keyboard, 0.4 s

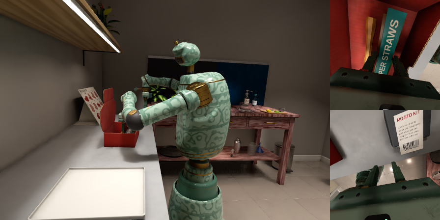R -142 236 1449, -2 100 -1, -3 1 100, 37. L -206 342 1094, 0 100 1, 100 0 4, 46. Base. Camera 384, 1 17 99, 100 -5 0

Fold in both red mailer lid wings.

L> d3 r69 s16
